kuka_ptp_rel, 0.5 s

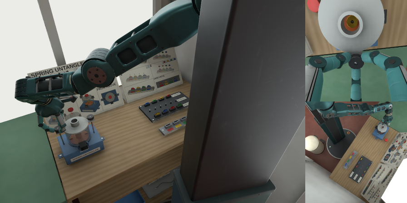R joints -73 49 29 -41 -81 -81, 307 484 162, 0 0 -100, -95 31 0, 23, tips 0 -20 152, 17 10 152, -17 10 152. Torso joints 824. Base. Camera -381 247 759, 78 -18 -60, -23 -97 0

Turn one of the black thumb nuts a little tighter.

PTP_REL {A1 -0.03, A2 -2.12, A3 4.44, A4 -0.09, A5 0.50, A6 -4.32}
GRIP(26.7)
SET_thumb({thumb_x 0.0, thumb_y -26.0, thumb_z 13.1})
SET_index({index_x 29.3, index_y 16.8, index_z 18.7})
SET_middle({middle_x -29.2, middle_y 17.1, middle_z 19.8})
